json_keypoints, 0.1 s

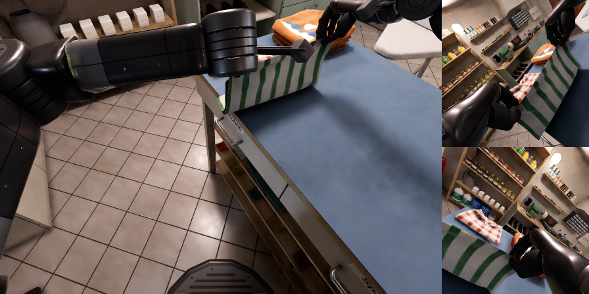R 671 -272 1020, 30 13 -95, 87 37 33, 0, tips 17 41 123, 21 57 125, 4 57 124, -12 53 122, -27 55 109. L 546 -38 1009, 33 -2 -94, -94 5 -33, 0, tips 16 -43 122, 21 -57 126, 4 -56 124, -12 -52 122, -27 -54 109. Base. Head 0 49. Camera 122 -2 1304, 58 0 -82, 0 -100 0
{"right": {"points": [635.5, -288.0, 1133.4, 662.5, -276.1, 1016.6, 680.3, -268.4, 1023.3], "thumb": [16.8, 41.5, 122.6], "index": [21.3, 56.8, 124.8], "middle": [4.5, 57.2, 124.4], "ring": [-12.4, 53.4, 122.1], "little": [-27.1, 54.7, 109.5]}, "left": {"points": [506.4, -36.2, 1122.4, 536.2, -37.7, 1005.7, 555.1, -38.8, 1012.3], "thumb": [15.5, -43.3, 122.3], "index": [21.4, -57.3, 125.8], "middle": [4.2, -55.8, 124.2], "ring": [-12.4, -51.6, 121.9], "little": [-27.4, -53.5, 109.2]}, "base": [0.0, 0.0, 0.000], "head": [-0.001, 0.848]}

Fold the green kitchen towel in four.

{"right": {"points": [619.2, -298.1, 1112.3, 643.3, -287.6, 994.8, 660.8, -280.1, 1000.7], "thumb": [16.1, 48.3, 120.4], "index": [20.5, 51.6, 123.0], "middle": [3.7, 55.6, 123.4], "ring": [-12.4, 53.2, 122.0], "little": [-27.0, 54.6, 109.5]}, "left": {"points": [490.0, -47.4, 1101.0, 516.6, -48.9, 983.5, 535.9, -50.0, 989.7], "thumb": [16.3, -49.7, 120.1], "index": [20.3, -50.5, 122.5], "middle": [4.3, -55.5, 124.3], "ring": [-12.5, -51.5, 121.9], "little": [-27.3, -54.0, 109.2]}, "base": [0.1, 0.1, 0.000], "head": [-0.001, 0.846]}
